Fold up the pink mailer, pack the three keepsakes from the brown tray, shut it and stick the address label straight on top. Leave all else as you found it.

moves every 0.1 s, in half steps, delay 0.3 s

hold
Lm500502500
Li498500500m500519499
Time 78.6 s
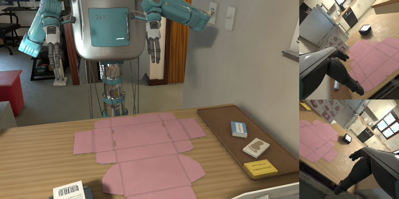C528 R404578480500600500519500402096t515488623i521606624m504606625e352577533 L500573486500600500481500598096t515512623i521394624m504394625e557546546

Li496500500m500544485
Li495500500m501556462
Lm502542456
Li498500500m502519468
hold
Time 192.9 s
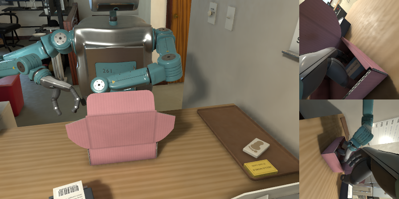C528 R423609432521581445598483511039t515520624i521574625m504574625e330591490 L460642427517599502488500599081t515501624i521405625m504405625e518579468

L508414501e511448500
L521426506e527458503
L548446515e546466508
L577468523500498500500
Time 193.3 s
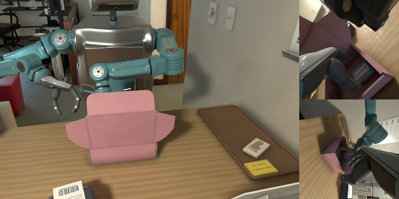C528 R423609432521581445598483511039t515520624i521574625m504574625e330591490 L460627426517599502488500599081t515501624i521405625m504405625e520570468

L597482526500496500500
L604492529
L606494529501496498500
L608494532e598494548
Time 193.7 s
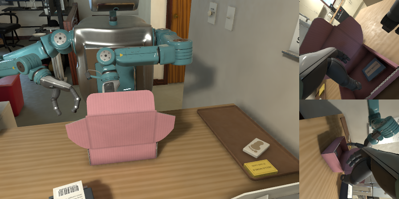C528 R423609432521581445598483511039t515520624i521574625m504574625e330590490 L469615429517599502488500599081t515501624i521405625m504405625e530563469

L608494530503496499500e596490558
L609494528
L607494521502496501500
L605498510500496500500
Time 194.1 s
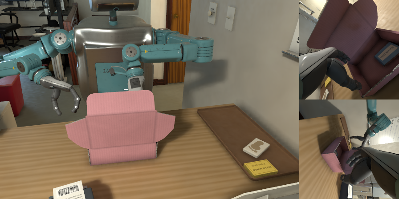C528 R423609432521581445598483511039t515520624i521574625m504574625e330591490 L492613436517599502486501599081t515501624i521405625m504405625e552563478

L603500492
L600502474501496498500
L599502461e534500548
L598504450500496500500
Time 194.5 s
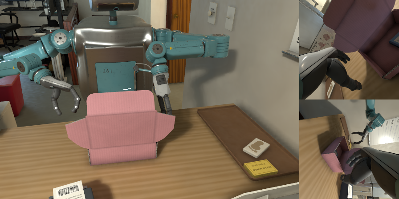C528 R423609433521581445598483512039t515520624i521574625m504574625e330590490 L515612440516599503483500599081t515501624i521405625m504405625e570563493

L598504446
L599504444500496500500
L599504444
L597506443498498499500
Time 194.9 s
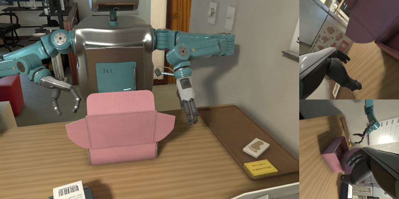C528 R423609432521581445598483511039t515520624i521574625m504574625e330591490 L536612433517599504481500598081t515501624i521405625m504405625e579564504

L597506443498496499500
L596506445e493500489
L594504444498498499500e487498476
L595504443498498499500
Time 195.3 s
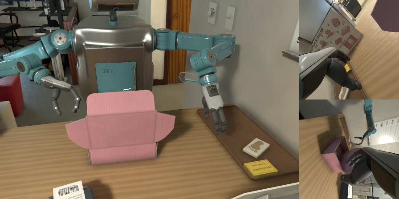C528 R423609432521581445598483511039t515520624i521574625m504574625e330591490 L557613421516599504479499598081t515501624i521405625m504405625e580566507

L592510444498496499500
L586516448
L565538460499498497500
L536570477
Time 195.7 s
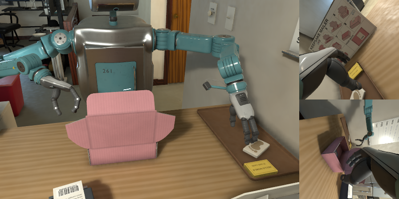C528 R423609433521581445598483511039t515520624i521574625m504574625e330591490 L578614409516599505477499597081t515501624i521405625m504405625e578567502

L512572490
L501540496
hold
hold
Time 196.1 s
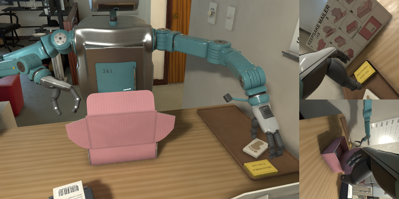C528 R423609432521581445598483511039t515520624i521574625m504574625e330591490 L592623401516599505475499597081t515501624i521405625m504405625e572571494

hold
L497518501
L494534500
L493540502500502500500
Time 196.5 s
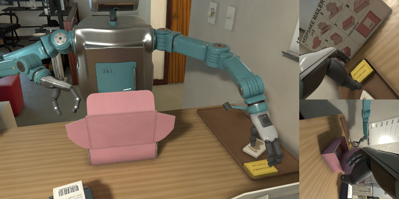C528 R423609432521581445598483511039t515520624i521574625m504574625e330591490 L592628400517598504475500597081t515501624i521405625m504405625e571574493

L494538500
L493540502500502500500e496510499
L493536502
L492522510500502500500
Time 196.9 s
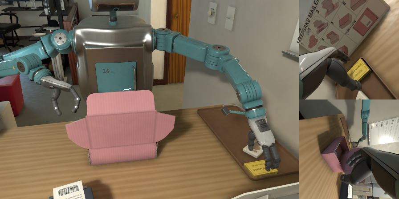C528 R423609432521581445598483511039t515520624i521574625m504574625e330591490 L591633400517598504476500597081t515501624i521405625m504405625e571576493

L493510519
L496502524
L494504523
L497508516i500501500
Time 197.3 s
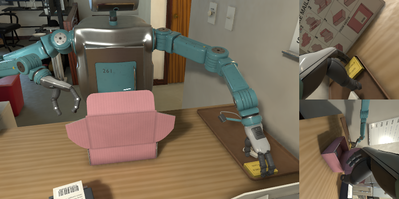C528 R423609432521581445598483511039t515520624i521574625m504574625e330591490 L590640401517598504477500597081t515501624i521405625m504405625e571578494

L499510508
L499510504
hold
Li500502500m501502501
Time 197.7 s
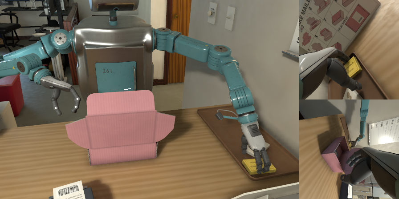C528 R423609433521581445598483511039t515520624i521574625m504574625e330591490 L589641406517598504477500597082t515501624i521404625m504405625e574578498

hold
hold
hold
Lt500495500i500506500m500505500
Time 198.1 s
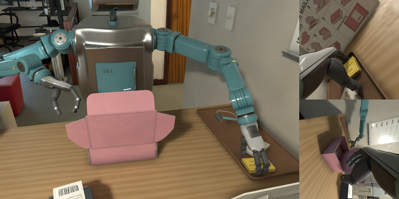C528 R423609432521581445598483511039t515520624i521574625m504574625e331591490 L589642406517598504477500597081t515501624i521406625m504404625e575579499

hold
Li500506500
Lt500495500i500506500m500505500
Lt500495500i500506500m500505500
Li500506500m500505500
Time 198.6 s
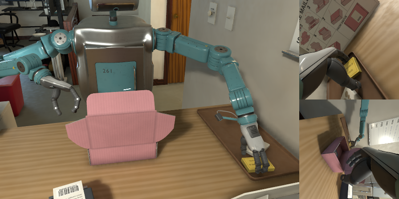C528 R423609432521581445598483511039t515520624i521574625m504574625e330591490 L589642406517598504477500597074t515498624i521410625m505408626e574579499

Lt500496500i500506500m500505500
Lt500496500i500500501m500505500
L502500501t500496500i500499500m500505500
Lt500501500m499500500
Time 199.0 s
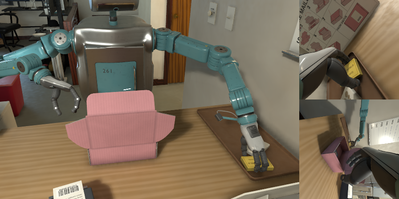C528 R423609432521581445598483511039t515520624i521574625m504574625e330591490 L589642406517598504477500597063t515493624i521416625m505413626e574579499

Lt500491499i500508499m500503499
Lt501481498i499514499m500507499
Lt502473496i499518498m500510498
Lm500510498
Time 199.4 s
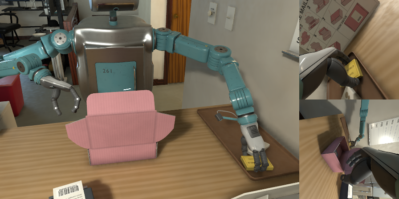C528 R423609432521581445598483511039t515520624i521574625m504574625e330591490 L589642406517598504477500597059t515491624i521417625m504416626e574579498

Lt502473495i500519497m500512498
hold
L501482498
L501450496
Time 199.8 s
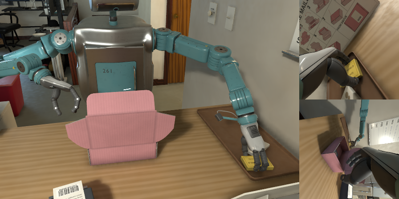C528 R423609432521581445598483511039t515520624i521574625m504574625e330591490 L589642406517598504477500597054t515488624i521420625m504417625e574579499

L500426494
L499420496
L501438496
L501470498
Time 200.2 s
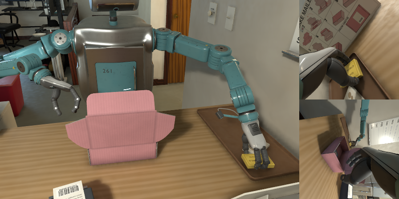C528 R423609432521581445598483511039t515520624i521574625m504574625e331591490 L589638406517598504477500597054t516488624i521421625m504418625e575577499

hold
L500500500
hold
L492482504
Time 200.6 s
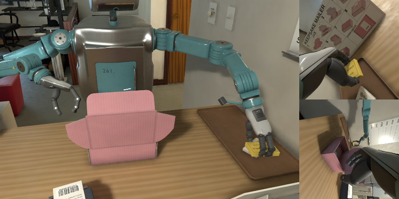C528 R423609432521581445598483511039t515520624i521574625m504574625e330591490 L589625405517598504477500597054t516488624i521421625m504418625e575572499

L479454512e510474512
L455448524500502500500e517470525
L426468540
L408486550500502500500
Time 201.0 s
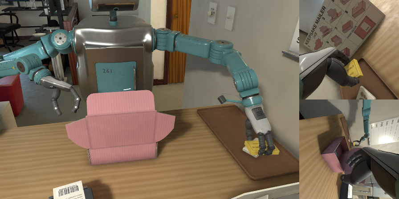C528 R423609432521581445598483511039t515520624i521574625m504574625e330591490 L588623405517598504477500597054t516488624i521421625m504418625e576572499

L403494552502504501500
L403494551
L403494552501502503500
L402494554501504503500e501490503
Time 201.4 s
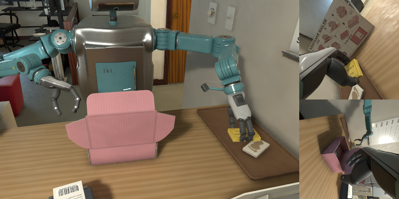C528 R423609432521581445598483511039t515520624i521574625m504574625e330590490 L572616414518598503479501598054t516488624i521421625m504418625e580568506

L403494552502504501500e498488495
L401494552e490492481
L401494552502504501500e485494476
L402494550e483492471
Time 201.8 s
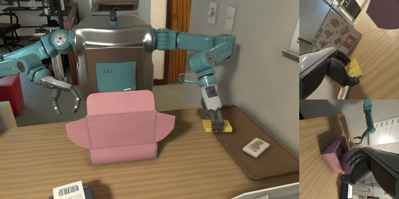C528 R423609433521581445598483511039t515520624i521574625m504574625e331591490 L552615425517599503481500598054t516488624i521421625m504418625e581567508

L403494546502504501500e472490458
L401496535e466492447
L399498521500502500500e453492436
L398504506500504500500
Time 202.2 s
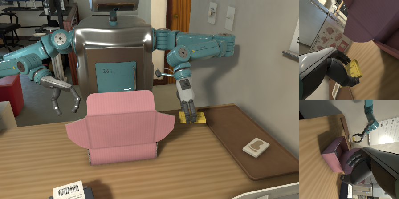C528 R423609433521581445598483511039t515520624i521574625m504574625e330591490 L531614436517598503483500599054t516488624i521421625m504418625e579565504

L398506489502504501500
L397508474t500473495
L397510467500504500500e409498434
L403516468
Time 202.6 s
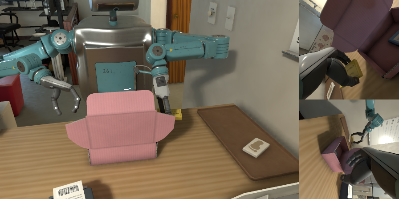C528 R423609433521581445598483511039t515520624i521574625m504574625e331591490 L509614440517598502486500599054t516488624i521421625m504418625e569564491

L415522470
L438538478499502502500
L464556487
L487570495
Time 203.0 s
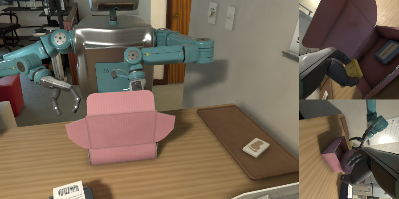C528 R423609433521581445598483511039t515520624i521574625m504574625e331590490 L488616433518598503488500599054t515488624i521421625m504418625e550564477

L496576499e492538497
L500572500e496532499
L500556500
L500542500
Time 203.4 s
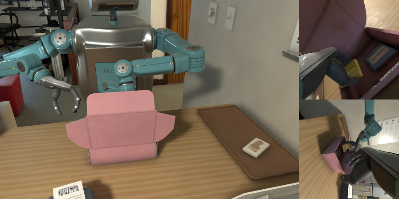C528 R423609432521581445598483511039t515520624i521574625m504574625e331591490 L481629430517598502488500599054t515488624i521421625m504418625e541571473

L500532500
L501522503
L500510500
L500502500
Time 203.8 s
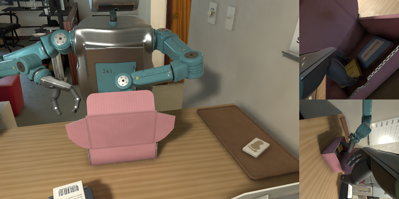C528 R423609432521581445598483511039t515520624i521574625m504574625e330591490 L481640430517599502488500599054t515488624i521421625m504418625e540577472

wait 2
Lt501486499i499509499m500505500
Lt500499500i500501500m500501500
Lt500501500i500499500m500499500
Lt500501500i500498500m500498500
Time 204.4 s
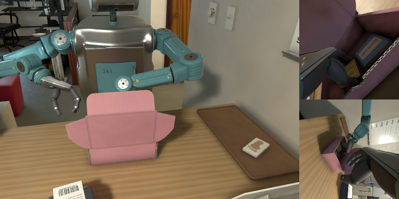C528 R423609432521581445598483511039t515520624i521574625m504574625e330591490 L481642430517599502488500599055t515489625i521421626m504417626e540579473

Lt500501500i500498500m500498500
Lt500502500i500497500m500497500
Lt500508500i500491500m500492500
Lt500512500i500487500m500488500
Lt500509500m500492500
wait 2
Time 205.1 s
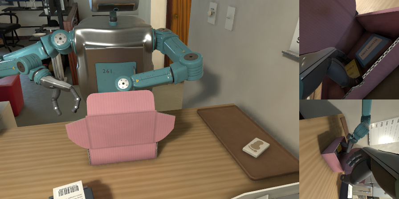C528 R423609432521581445598483511039t515520624i521574625m504574625e330591490 L481642431517599502488500599068t515495625i521413626m504410626e540579473

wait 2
L500498500
L500478500
L500442500
L500416500e506450500
L500408500e504444499
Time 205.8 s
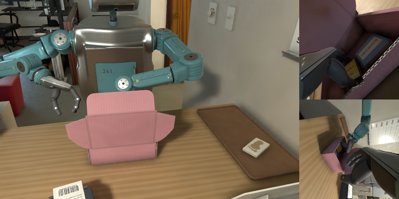C528 R423609432521581445598483511039t515520624i521574625m504574625e330591490 L481642431517599502488500599082t515502625i521405626m504404626e540579473

L508412503500498500500e509450503
L523426508501496498500e518460509
L548444515501490498500e538468518
L575466527502486501500e561482530
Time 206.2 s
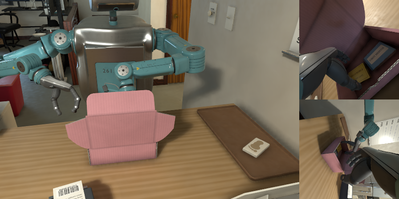C528 R423609433521581445598483511039t515520624i521574625m504574625e330591490 L481627430517599502488500599082t515502625i521405626m504404626e541570473

L595480532502482501500e574490541
L604486535500480500500e577494551
L606490531501478498500e577494557
L608494526501480498500
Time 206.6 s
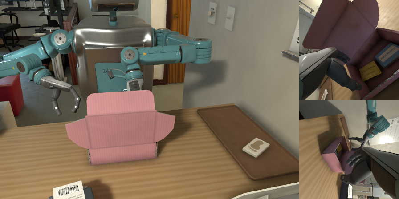C528 R423609433521581445598483511039t515520624i521574625m504574625e330591490 L491615434517599503482500598082t515502625i521405626m504404626e550564476

L608496513501482498500
L609500503502482501500
L608502494502484501500
L609504486501484498500
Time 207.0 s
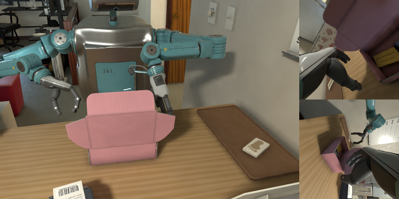C528 R423609433521581445598483511039t515520624i521574625m504574625e330590490 L513612441516599505468500595082t515502625i521405626m504404626e566563489

L611504480499486497500e534500554
L612504478500486500500
L612504478500486500500
L610506478500486500500
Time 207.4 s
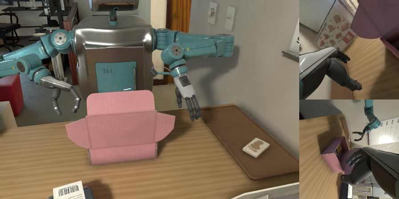C528 R423609433521581445598483511039t515520624i521574625m504574625e330591490 L537612440515599508456499590082t515502625i521405626m504404626e578565502

L610504478498486499500
L612504478498486499500
L611506480499486497500
L610506478499486497500e502498505
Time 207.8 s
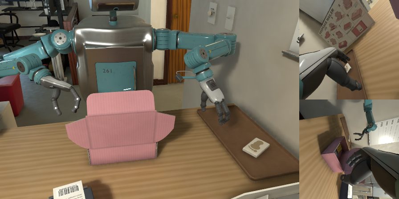C528 R423609432521581445598483511039t515520624i521574625m504574625e330591490 L561613435514598510447499585082t515502625i521405626m504404626e583566512

L607508479498486499500e500496500
L600512481498486499500
L577538485500490500500
L542572489501494498500
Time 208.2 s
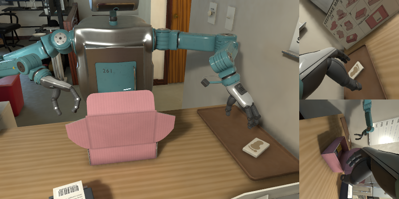C528 R423609432521581445598483511039t515520624i521574625m504574625e330591490 L584615431513598511439499579082t515502625i521405626m504404626e584567515

L515572495499498497500
L501538498
hold
L497500501
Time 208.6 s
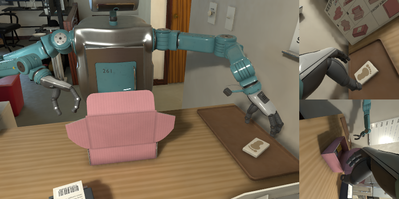C528 R423609432521581445598483511039t515520624i521574625m504574625e330591490 L601623428512598513433499574082t515502625i521405626m504404626e583569513

hold
L500522500
L501556503500502500500
L501572503
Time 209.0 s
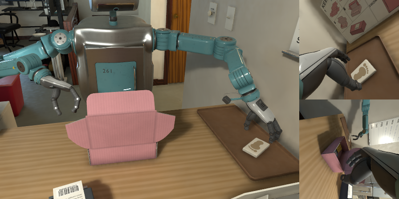C528 R423609432521581445598483511039t515520624i521574625m504574625e330591490 L601628427513598512433500574082t515502625i521405626m504404626e583571513

L499564502
L498542499
hold
L500504500
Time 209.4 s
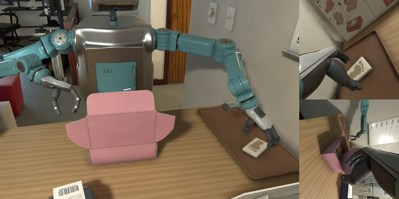C528 R423609432521581445598483511039t515520624i521574625m504574625e330591490 L601637428513598512433500574082t515502625i521405626m504404626e583575513

hold
hold
Lt500496500i500504500m500504500
hold
Lt500496500i500504500m500504500
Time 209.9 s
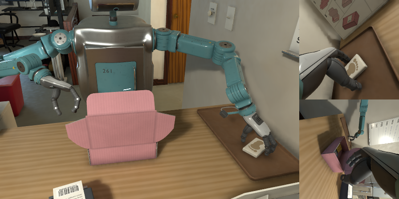C528 R423609432521581445598483511039t515520624i521574625m504574625e330591490 L601643428513598512433500575082t515502625i521405626m504404626e583577512

Lt500496500i500504500m500504500
Lt500496500i500504500m500504500
Lt500496500i500504500m500505500
Lt500496500i500504500m500505500
Lt500496500i500504500m500505500
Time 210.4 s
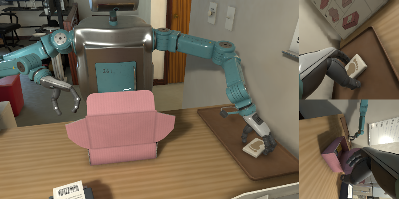C528 R423609432521581445598483511039t515520624i521574625m504574625e330591490 L601643428513598512433500575071t515497625i521411626m504410626e583577512

Lt500496500i500504500m500505500
Lt500496500i500505500m500500499
Lt500496500i500505500
Lt500496500i500505500
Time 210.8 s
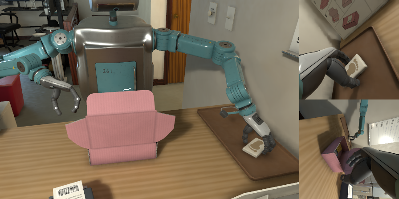C528 R423609432521581445598483511039t515520624i521574625m504574625e330591490 L601643428513598512433500575062t515492625i521415626m504415626e583577512

Lt500496500i500499500
Lt500495500i500503500m500502500
Lt501485499i500510499m500506500
Lt502476496i499517497m500509499
Lt502475495i499518497m500508499
Lt502473494i499520496m500509498
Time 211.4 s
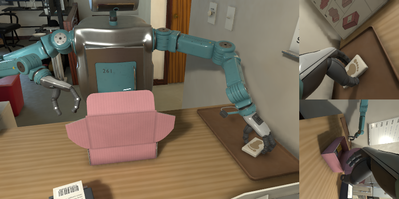C528 R423609432521581445598483511039t515520624i521574625m504574625e330591490 L601643428513598512433500575057t515488625i521418626m504415625e583577512

L500488500e502488501
L500466500
L500448500
L500444500
